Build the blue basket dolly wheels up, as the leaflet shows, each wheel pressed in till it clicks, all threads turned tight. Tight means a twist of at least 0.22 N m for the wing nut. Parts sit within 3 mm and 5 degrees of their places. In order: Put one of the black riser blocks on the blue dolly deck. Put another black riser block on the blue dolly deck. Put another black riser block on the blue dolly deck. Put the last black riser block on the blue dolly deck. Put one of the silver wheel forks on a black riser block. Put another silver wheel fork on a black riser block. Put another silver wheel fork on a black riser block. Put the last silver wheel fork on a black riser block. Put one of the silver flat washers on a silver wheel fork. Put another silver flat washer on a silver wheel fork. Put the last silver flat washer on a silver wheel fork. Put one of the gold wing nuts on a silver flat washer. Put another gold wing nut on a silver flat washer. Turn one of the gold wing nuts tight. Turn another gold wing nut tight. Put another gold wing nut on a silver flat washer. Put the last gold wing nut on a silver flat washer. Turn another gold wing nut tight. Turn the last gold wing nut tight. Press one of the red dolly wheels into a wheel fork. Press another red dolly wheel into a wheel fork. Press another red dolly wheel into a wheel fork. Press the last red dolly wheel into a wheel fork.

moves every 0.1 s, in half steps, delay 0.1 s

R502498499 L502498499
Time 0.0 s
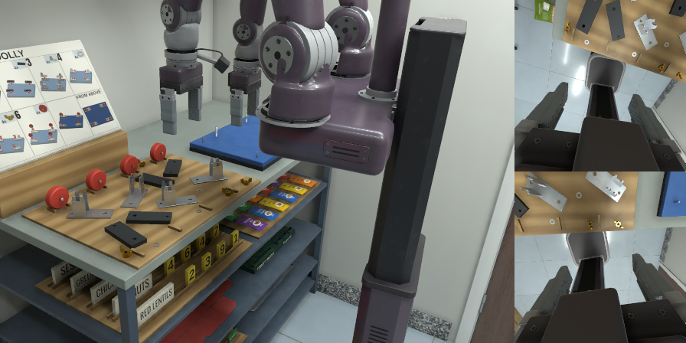C525 R498601551501600500539500592094e516477545 L465586492500600500539500592094e491469469

R502504499 L502504499
R502518499e500518500 L502518499e500518500
R502534499e502534499 L502532499e502534499
R503544498e498544501 L502544499e500544500
R502550499e494548502 L502550499e495548504
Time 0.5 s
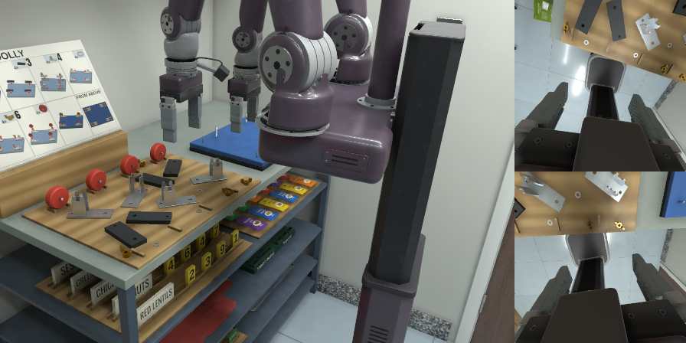C525 R498610551501600500539500592094e515484545 L465595492500600500539500592094e491476469

R502548499e496548501 L502548499e497546502
R502540499e500542500 L502542499e500542500
R502534499e504538499 L504536499e503538498
R503524498e512530496 L504524499e510532493
R504510499
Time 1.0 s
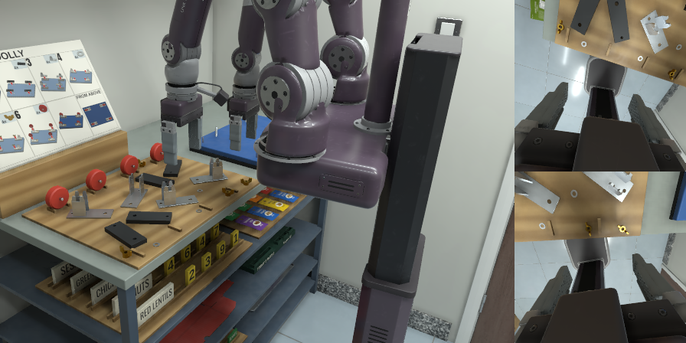C525 R498620551501600500539500592094e516495545 L465605492500600500539500592094e491487469

hold
hold
hold
hold
B500500498
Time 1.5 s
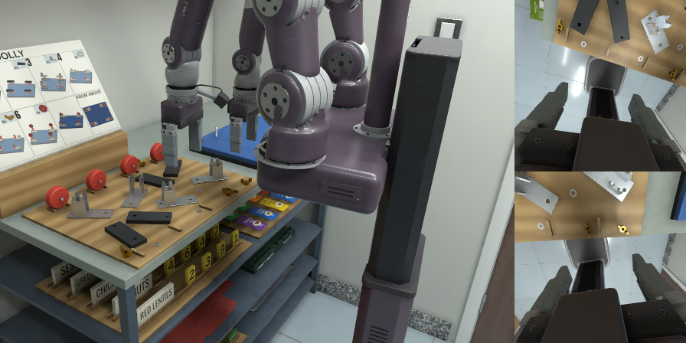C525 R498620551501600500539500592094e516495545 L465605492500600500539500592094e491487469

B499500487
B497501471
B495502459
B495502458
B496501467
